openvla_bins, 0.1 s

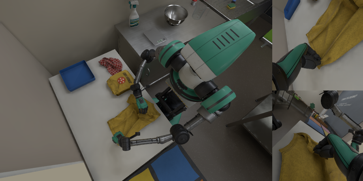R 74 171 1091, 13 74 66, 40 57 -72, 0, tips 14 45 124, 22 50 126, 2 50 126, -12 47 122, -28 49 110. L -114 374 995, -3 66 75, 58 62 -52, 0, tips 12 -39 125, 19 -52 126, 4 -47 125, -13 -47 122, -28 -49 109. Base. Camera 1916, 5 -43 -90

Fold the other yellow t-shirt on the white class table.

129 128 126 130 128 128 0 128 128 128 128 128 128 128 128 128 128 128 128 128 128 128 128 128 128 128 128 128 1 128 128 128 128 128 128 128 128 128 128 128 128 128 128 128 128 128 128
